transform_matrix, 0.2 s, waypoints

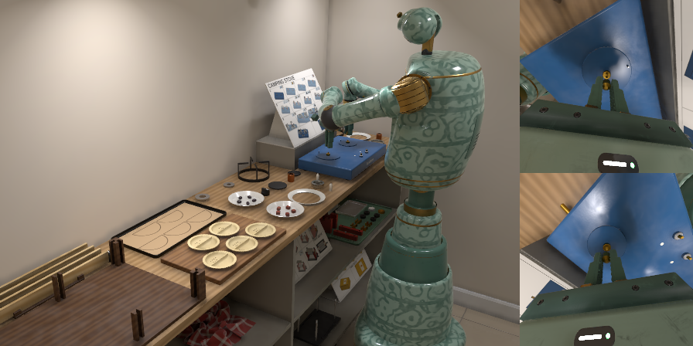R 397 -301 973, 0 -1 -100, -83 56 -1, 14. L 422 -97 970, 0 1 -100, 71 -71 -1, 14. Base. Camera -263 2016 1706, 40 -84 -37, -90 -43 0
right matrix: -0.563 -0.826 0.005 0.397 -0.826 0.563 -0.005 -0.301 0.002 -0.007 -1.000 0.973; gripper: 0.014
left matrix: 0.705 0.709 0.001 0.422 0.709 -0.705 0.011 -0.097 0.009 -0.007 -1.000 0.970; gripper: 0.014
base: 0.000 0.000 0.000

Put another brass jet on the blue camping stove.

right matrix: -0.545 -0.838 0.007 0.398 -0.838 0.545 0.002 -0.301 -0.005 -0.005 -1.000 0.970; gripper: 0.007
left matrix: 0.705 0.709 0.000 0.422 0.709 -0.705 0.010 -0.097 0.007 -0.007 -1.000 0.970; gripper: 0.007
